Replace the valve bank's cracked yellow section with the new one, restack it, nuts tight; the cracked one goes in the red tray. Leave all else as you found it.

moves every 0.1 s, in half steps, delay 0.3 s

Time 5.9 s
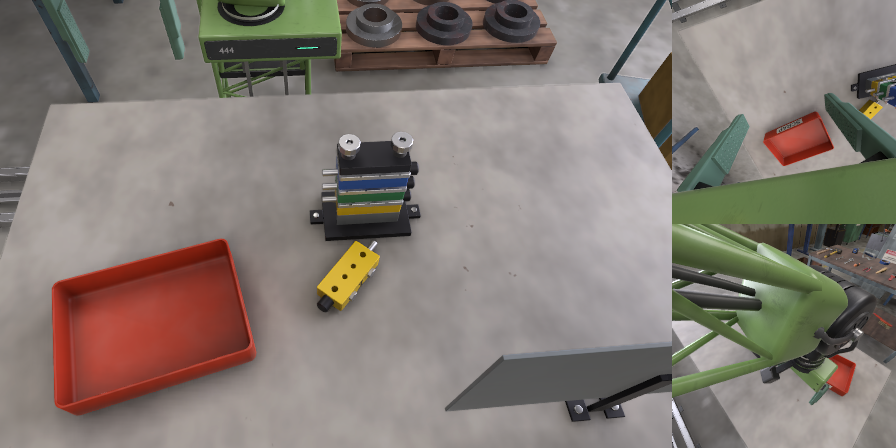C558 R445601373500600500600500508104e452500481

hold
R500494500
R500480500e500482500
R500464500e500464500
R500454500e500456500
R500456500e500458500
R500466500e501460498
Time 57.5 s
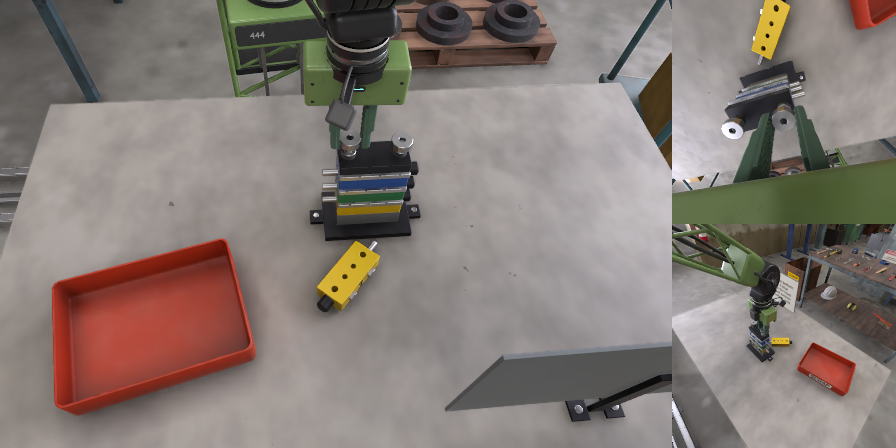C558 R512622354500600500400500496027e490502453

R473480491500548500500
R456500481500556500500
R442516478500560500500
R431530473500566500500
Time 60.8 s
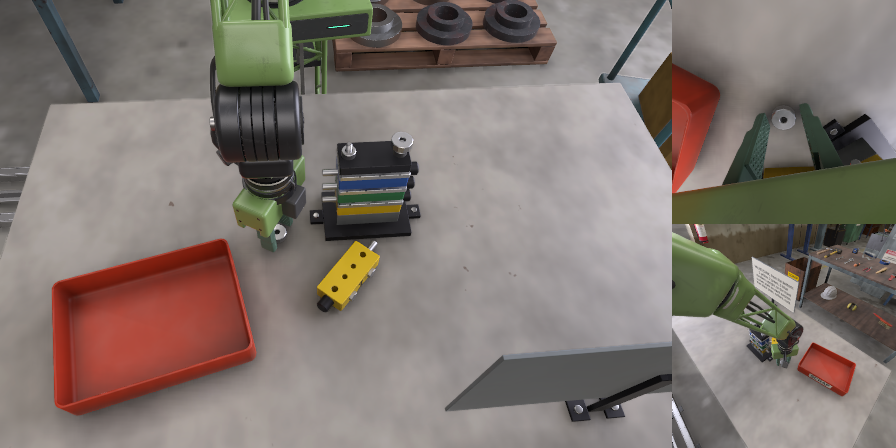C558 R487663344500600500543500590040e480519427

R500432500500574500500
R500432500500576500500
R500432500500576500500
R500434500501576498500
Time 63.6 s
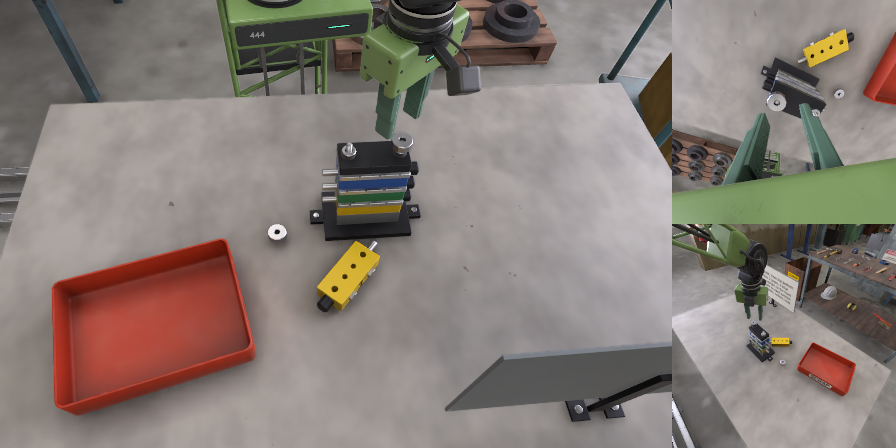C558 R528614355500600500423500436040e497502455

R500526500
R500516500
hold
hold
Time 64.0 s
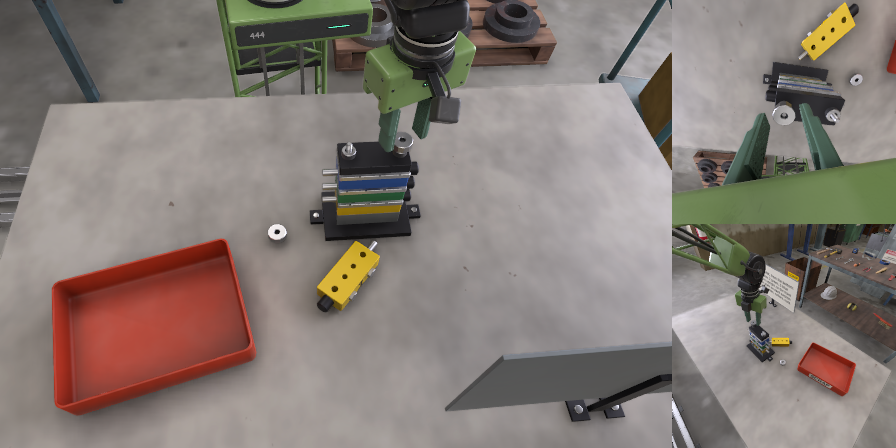C558 R529622356500600500411500455040e499504452

R500500500
hold
R500500500500500500478
hold
hold
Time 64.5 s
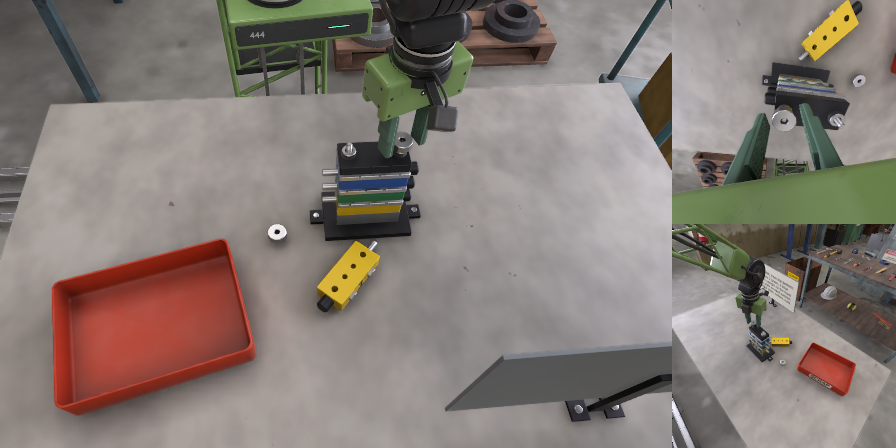C558 R529624356500600500411500454040e499504452

R500500500
hold
hold
R500500500500498500500
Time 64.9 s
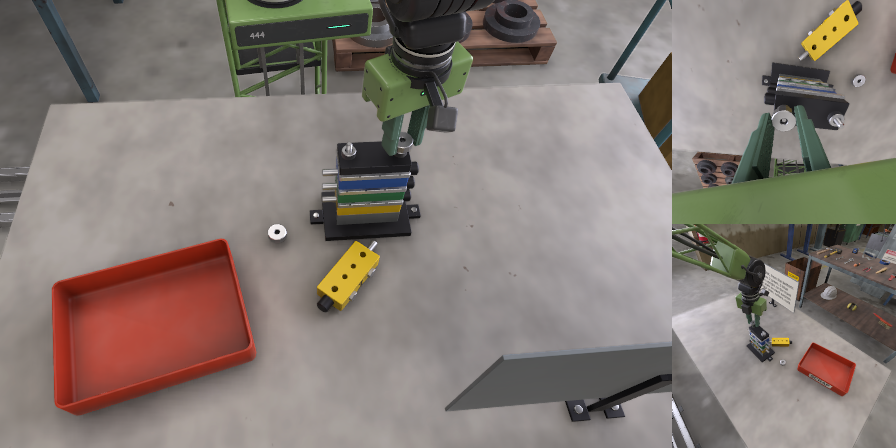C558 R529624356500600500411500455028e499504452

R500500500500488500500
R500500500500474500500
R500500500500450500500
R500500500500428500500
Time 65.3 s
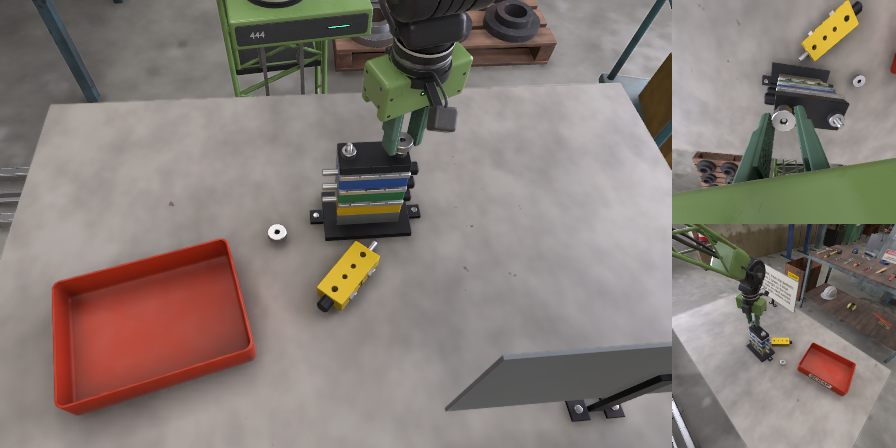C558 R529624356500600500412500453027e499504452

R500500500500418500500
R500500500500418500500
R500500500500418500500
R500500500500418500500
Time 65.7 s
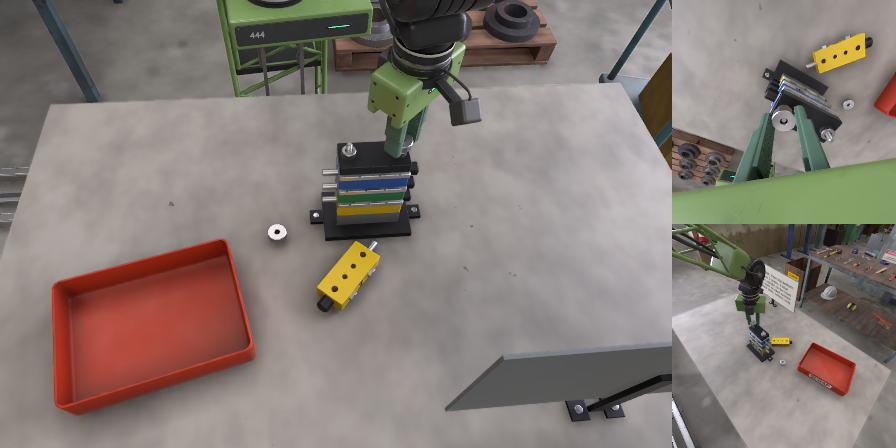C558 R529624356500600500438500422027e499504452

R500500500500418500500
R500500500500418500500
R500500500500418500500
R500500500500418500500
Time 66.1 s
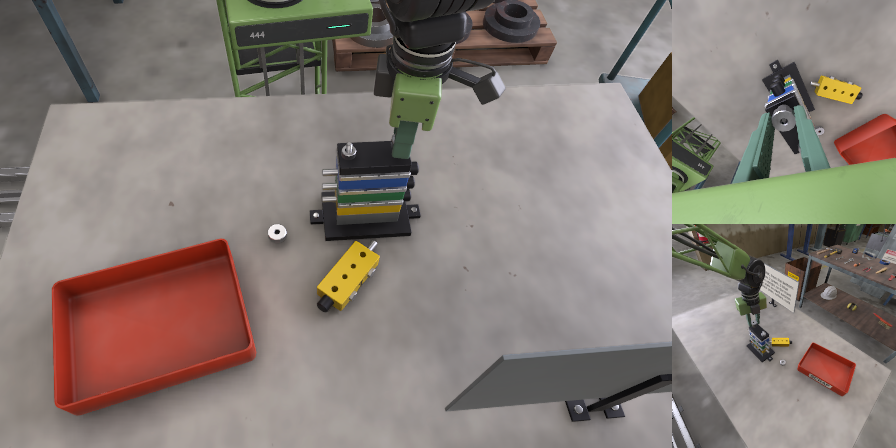C558 R529624356500600500494500400027e499504452

R500500500500418500500
R500500500500418500500
R500500500500418500500
R500500500500418500500
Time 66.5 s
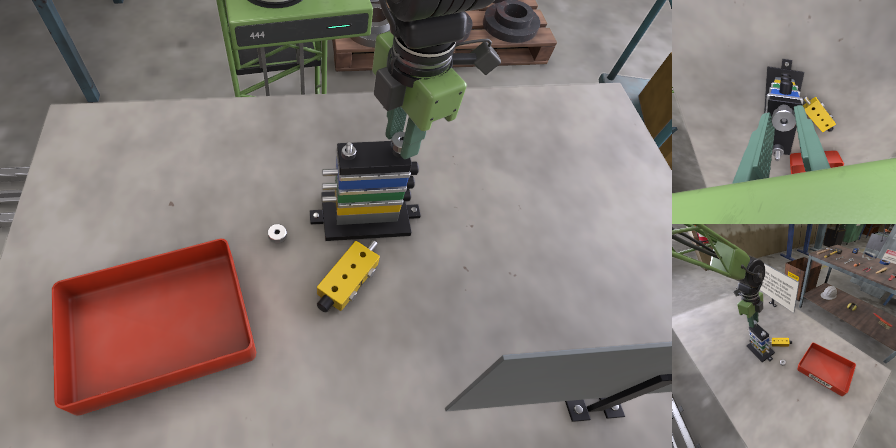C558 R529624356500600500553500415027e499504452

R500500500500418500500
R500500500500418500500
R500500500500418500500
R500500500500418500500
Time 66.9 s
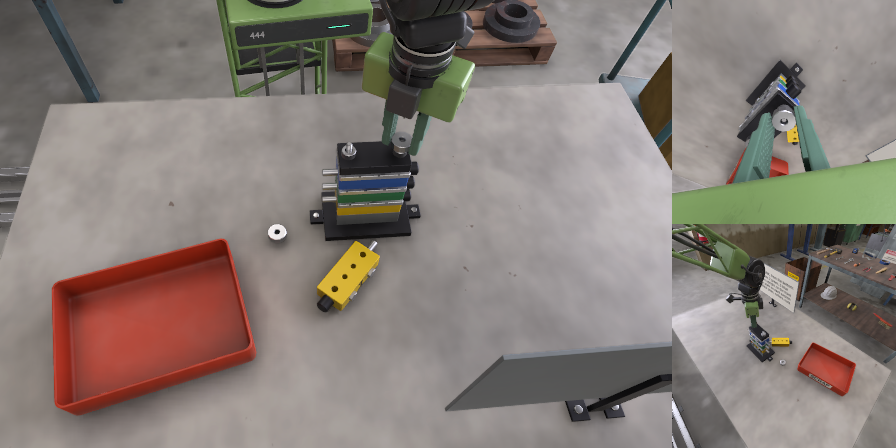C558 R529624356500600500592500461027e499504452

R500500500500418500500
R500500500500418500500
R500500500500418500500
R500500500500418500500
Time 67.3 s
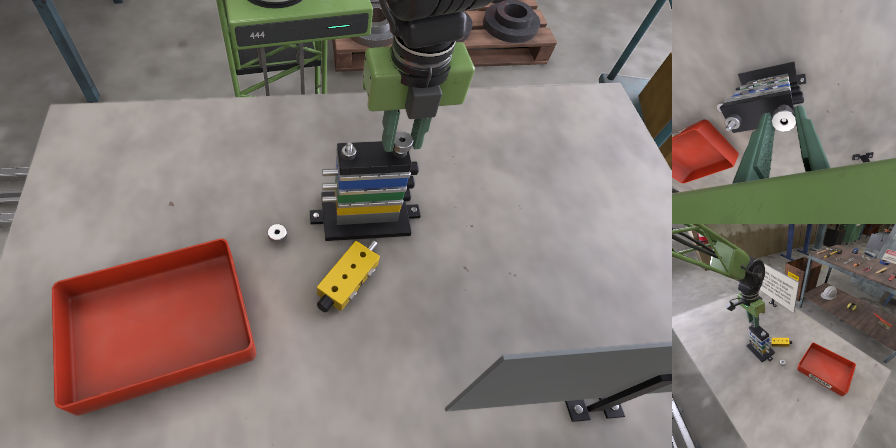C558 R529624356500600500598500521027e499504452

R500500500500418500500
R500500500500418500500
R500500500500418500500
R500500500500418500500
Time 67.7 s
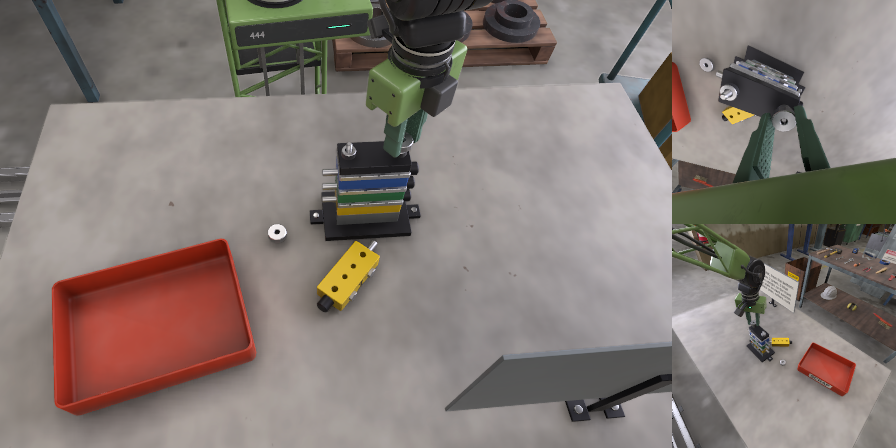C558 R529624356500600500567500574027e499504452

R500500500500418500500
R500500500500416500500
R500500500500416500500
R500500500500418500500
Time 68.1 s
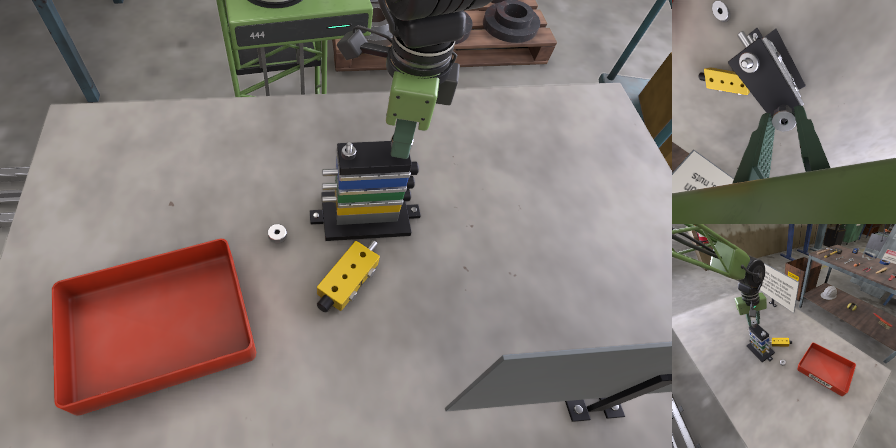C558 R529624356500600500513500599027e499504452

R500500500500418500500
R500500500500418500500
R500500500500418500500
R500500500500418500500
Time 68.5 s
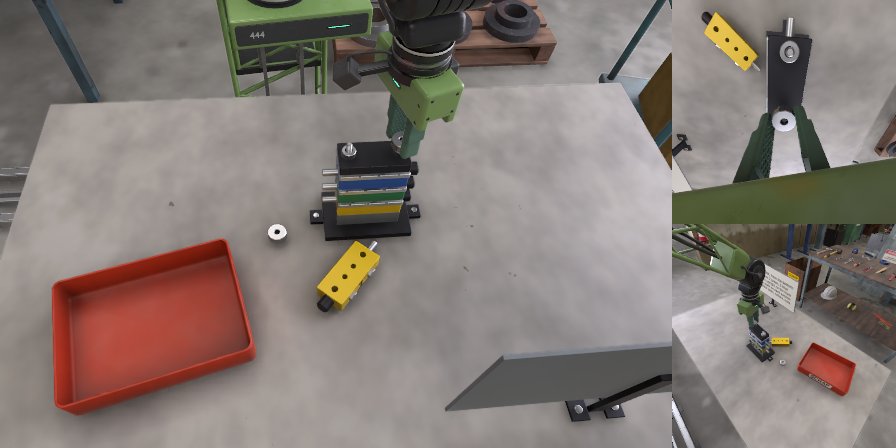C558 R529624356500600500453500588027e499504452

R500500500500418500500
R500500500500418500500
R500500500500418500500
R500500500500424500500
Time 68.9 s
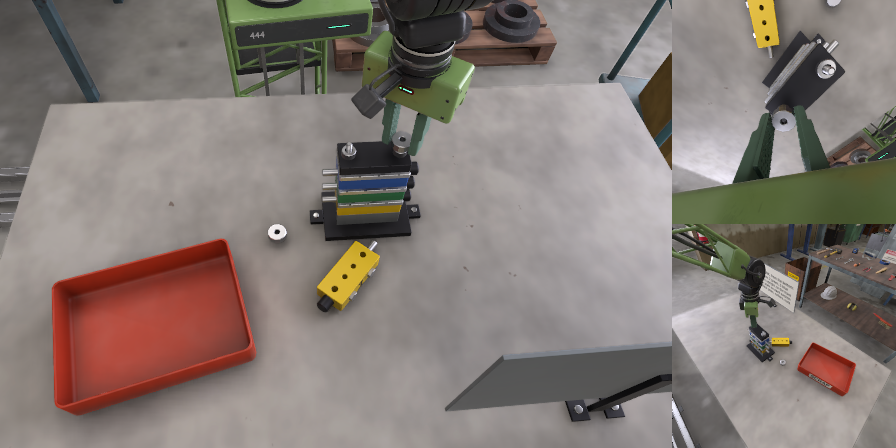C558 R529624356500600500410500545027e499504452

R500500500500452500500
hold
hold
hold
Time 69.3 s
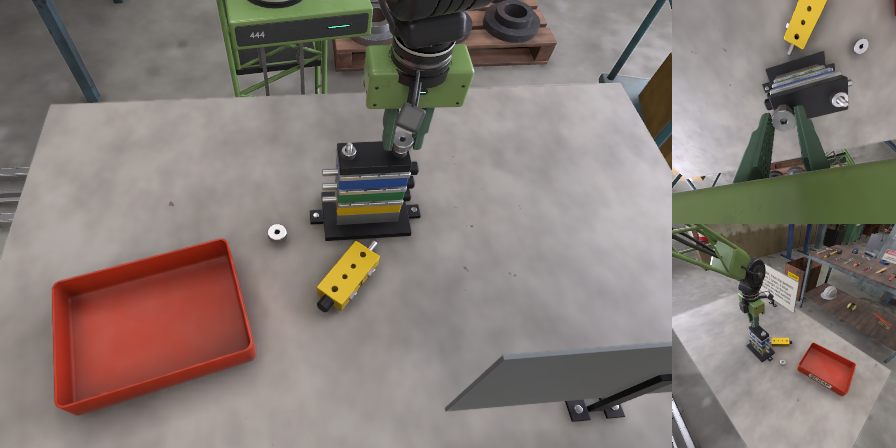C558 R529624356500600500401500490027e499504452

R500500500500512500510
R500500500500526500509
R500500500500550500500
R500500500500572500500
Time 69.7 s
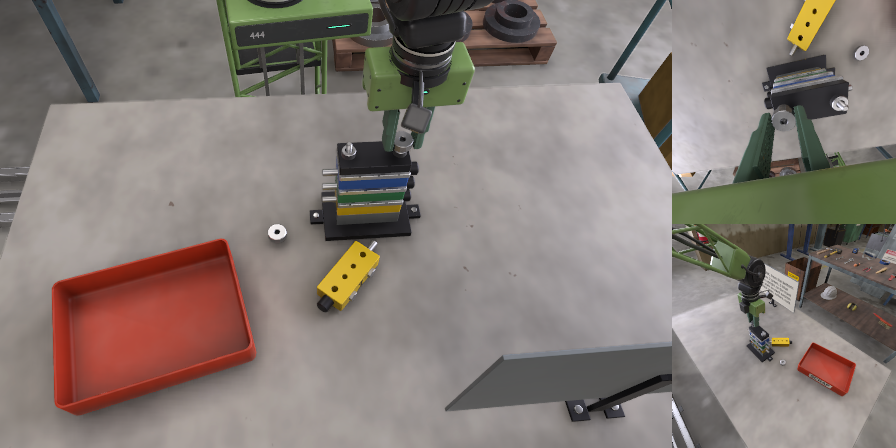C558 R529624356500600500401500487027e499504452

R500500500500580500500
R500500500500582500500
R500500500500582500500
R500500500500582500500
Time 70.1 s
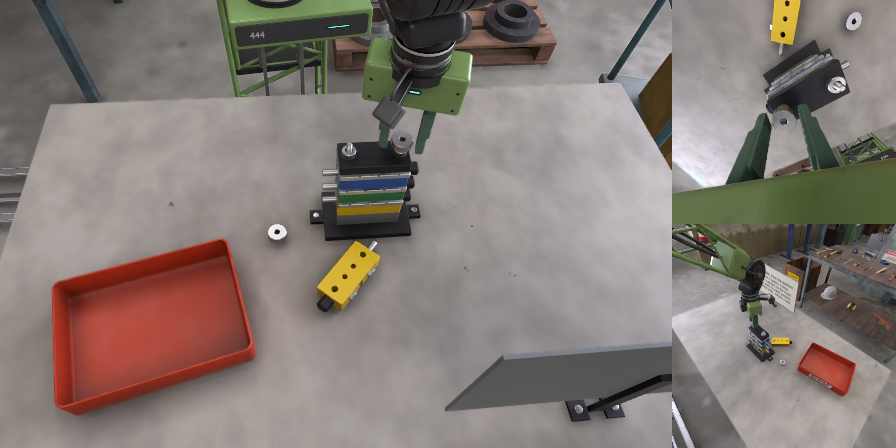C558 R529624356500600500404500529036e499504452

R500500500500582500500
R500500500500582500500
R500500500500582500500
R500500500500582500500
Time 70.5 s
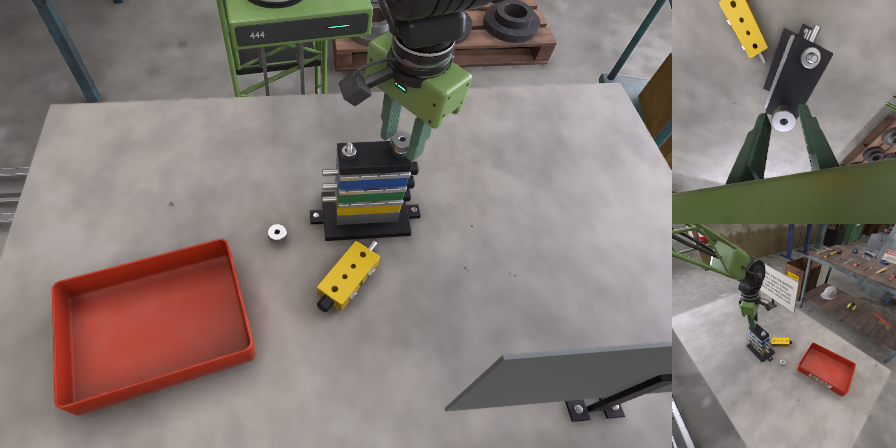C558 R529624356500600500439500579036e499504452

R500500500500582500500
R500500500500582500500
R500500500500582500500
R500500500500582500500
